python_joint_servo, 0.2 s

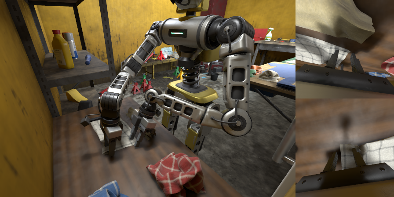R joints 54 -14 -65 45 34 -80 -127, 506 84 835, 18 -1 -98, 2 -100 2, 46. L joints 18 27 -53 114 7 -86 59, 402 102 837, 47 -1 -88, -2 100 -2, 38. Torso joints 483. Base. Camera 580 517 1269, -46 -76 -46, -85 52 -2
right.servo_j([0.945, -0.244, -1.142, 0.780, 0.596, -1.399, -2.224])
right.gripper.move(0.046)
left.servo_j([0.319, 0.466, -0.933, 1.982, 0.131, -1.498, 1.023])
left.gripper.move(0.038)
torso.move(0.483)
base.move(0.000, 0.000, 0.000)

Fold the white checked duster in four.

right.servo_j([0.952, -0.259, -1.138, 0.743, 0.605, -1.388, -2.247])
right.gripper.move(0.041)
left.servo_j([0.317, 0.468, -0.932, 1.972, 0.131, -1.486, 1.021])
left.gripper.move(0.034)
